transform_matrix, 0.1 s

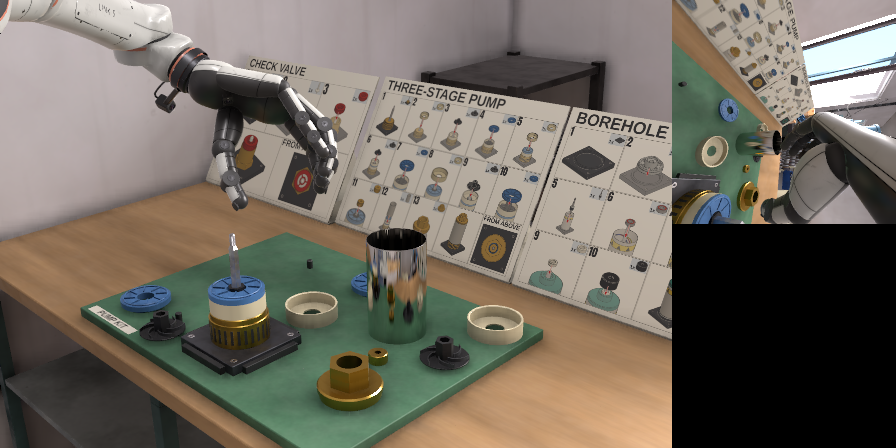R 650 127 227, -25 -60 -76, 87 -48 9, 92, tips 22 9 177, 30 123 178, 5 123 178, -18 124 173, -39 125 156. Base. Camera -61 -712 594, 65 67 -36, 71 -71 -4
matrix: 0.418 0.873 -0.250 0.650 0.643 -0.479 -0.597 0.127 -0.642 0.089 -0.762 0.227; gripper: 0.092; thumb: 0.022 0.009 0.177; index: 0.030 0.123 0.178; middle: 0.005 0.123 0.178; ring: -0.018 0.124 0.173; little: -0.039 0.125 0.156
base: 0.000 0.000 0.000

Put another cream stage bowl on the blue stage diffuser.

matrix: 0.540 0.763 -0.356 0.670 0.558 -0.641 -0.527 0.124 -0.630 0.085 -0.772 0.216; middle: 0.005 0.122 0.178; little: -0.039 0.127 0.155
